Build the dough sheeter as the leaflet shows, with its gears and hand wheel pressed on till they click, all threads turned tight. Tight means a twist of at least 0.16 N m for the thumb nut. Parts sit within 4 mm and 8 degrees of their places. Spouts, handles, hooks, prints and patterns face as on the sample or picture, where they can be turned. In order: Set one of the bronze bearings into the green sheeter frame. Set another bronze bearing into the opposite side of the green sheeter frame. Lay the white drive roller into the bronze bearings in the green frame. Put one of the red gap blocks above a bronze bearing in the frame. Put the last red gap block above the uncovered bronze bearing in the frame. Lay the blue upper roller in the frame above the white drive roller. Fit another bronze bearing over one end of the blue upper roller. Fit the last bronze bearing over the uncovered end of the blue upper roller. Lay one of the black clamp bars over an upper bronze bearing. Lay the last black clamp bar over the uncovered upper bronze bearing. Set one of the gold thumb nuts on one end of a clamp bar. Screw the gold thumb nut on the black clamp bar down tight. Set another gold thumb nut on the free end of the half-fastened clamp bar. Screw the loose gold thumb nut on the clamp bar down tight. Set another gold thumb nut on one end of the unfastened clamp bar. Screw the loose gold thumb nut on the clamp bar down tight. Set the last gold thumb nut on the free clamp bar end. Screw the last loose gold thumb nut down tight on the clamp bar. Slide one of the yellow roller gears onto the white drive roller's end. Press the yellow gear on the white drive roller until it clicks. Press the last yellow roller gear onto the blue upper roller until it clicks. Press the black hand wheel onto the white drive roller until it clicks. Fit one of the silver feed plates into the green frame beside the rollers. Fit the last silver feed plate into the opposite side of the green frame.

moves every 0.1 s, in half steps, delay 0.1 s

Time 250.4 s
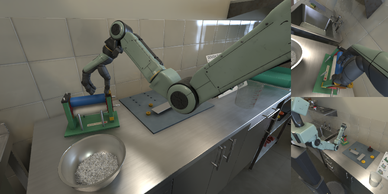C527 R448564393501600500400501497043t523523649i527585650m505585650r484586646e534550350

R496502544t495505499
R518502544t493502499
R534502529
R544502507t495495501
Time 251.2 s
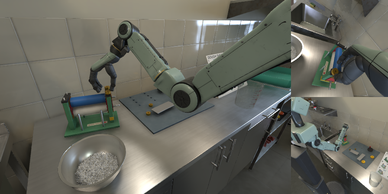C527 R455564397500600500400500497039t515526648i527585650m505585650r484586646e537551352

R467502474
R457502492t504503500
R460502516t502505499
R473502535t500507499
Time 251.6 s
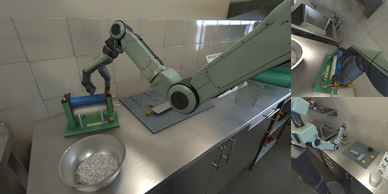C527 R448564393501600500400501497044t522522650i527585650m505585650r484586646e534551350

R495502545t496506499
R515502545t494503499
R534502529t495499500
R543500508t495495501
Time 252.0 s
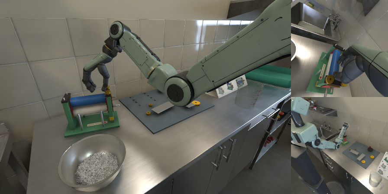C527 R448564401501600500400501497033t521533647i527585650m505585650r484586646e532547354

R540500484t497493501
R527502468t500493501
R504504459t501495501
R483502461t503496501
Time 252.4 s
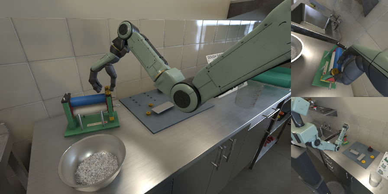C527 R455564397500600500400500497039t516527648i527585650m505585650r484586646e537551352

R466502476
R457502492t505503500
R460502516t503507500
R470504533t501510499
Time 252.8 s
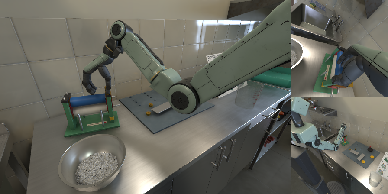C527 R449564393501600500400501497048t522518650i527585650m505585650r484586646e534551350

R489502544t496513499
R510504549t491515498
R527504541t487516498
R538504527t481513498
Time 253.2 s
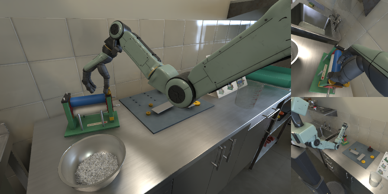C527 R448564398501600499400501498042t541524648i527585650m505585650r484586646e533547353

R537502509t477508499
R529502494t474501500
R511500481t473495501
R490502476t474493501
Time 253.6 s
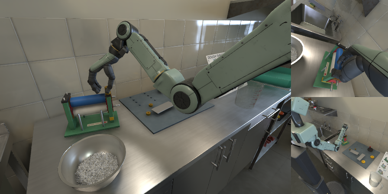C527 R454564396500600499400500498029t530537646i527585650m505585650r484586646e537551352

R467504484t476495499
R455504498t481496498
R456504521
R465506539t488510497
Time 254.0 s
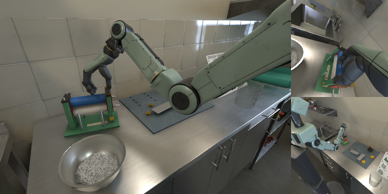C527 R449564392501600499400501498050t514516649i527585650m505585650r484586646e535551350

R485504553t487518497
R504504557t484525496
R521506547t482529495
R535508517t502514498
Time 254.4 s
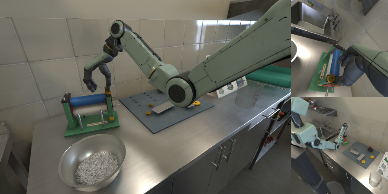C527 R449564401501600499400501499038t505528647i527585650m505585650r484586646e533547354

R539492483t512498502
R535484464t514492503
R527494472t511493503
R516506492t505496501
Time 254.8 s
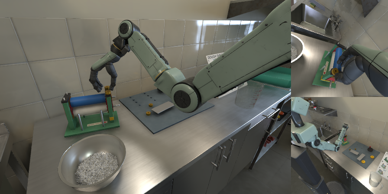C527 R456563397500600500400500497036t516530648i527585650m505585650r484586646e538551353

R507512500
R502512501
R501508498
hold
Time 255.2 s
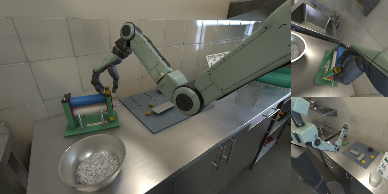C527 R458565397500600500400500497039t519527648i527585650m505585650r484586646e539553351

hold
hold
hold
hold
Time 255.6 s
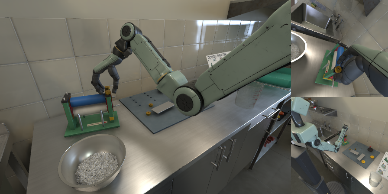C527 R458566397500600500400500497039t519527648i527585650m505585650r484586646e540553351

Rt500503500i500496500m500497500r500496500
Rt500507500i500493500m500493500r500492500
Rt500510500i500490500m500490500r500490500
Rt500510500i500494500m500490500r500494500
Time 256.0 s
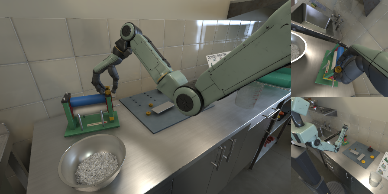C527 R458565396500600500400500497030t519532648i527580650m505581650r484580646e540553351

Rt500503500i500494500m500495500r500494500
Rt501503499i500496499m500499499r500495500
Rt502516495i500489497m501497498r500495500
Rt503528490i500484494m501493497
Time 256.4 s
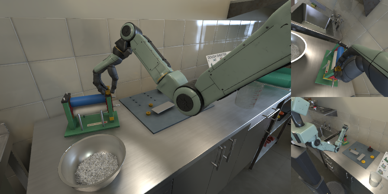C527 R458565397500600500400500497020t519536649i527575650m505575650r484572646e540553351

R500500500500512500500t503528489i500484494
R499498502500534500500t503528489i499484494m500493497
R497498500500556500500t503529489i498483494m500492497
R496498499502570501500t503527490
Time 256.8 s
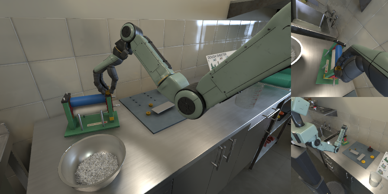C527 R458566396500600499401500515016t520539648i528573650m505574649r484571646e540555349

R494500501503580500500t502526490i499484494
R496500502501582498500t502524491i500485494m501493497
R496498502500582500500t502522492i500486495m501494497
R496500502501582498500t502520493i499488496
